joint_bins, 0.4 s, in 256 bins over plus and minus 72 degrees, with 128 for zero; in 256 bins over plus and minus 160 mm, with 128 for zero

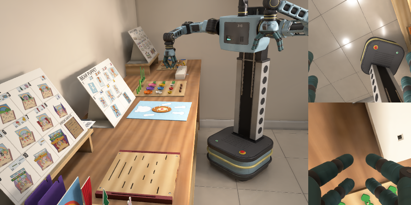R joints 111 99 -119 121 -97 84 91, 351 -418 876, 1 1 -100, -37 93 1, 14, tips 19 -15 131, 19 15 132, -19 16 131, -19 -15 131. L joints 118 86 -87 121 -71 115 -37, 342 355 1086, 0 0 -100, 24 -97 0, 112, tips 19 66 131, 19 -66 131, -19 -66 131, -19 66 131. Torso joints 659. Base. Camera 1607 1060 1343, -55 -75 -37, -79 61 -7

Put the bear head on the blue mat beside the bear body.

126 158 139 119 123 135 101 33 128 128 128 128 128 128 128 128 128 128 128 128 128 128 128 128 128 128 128 255 128 128 128 128 128 128 128 128 128 128 128 128 128 128 128 128
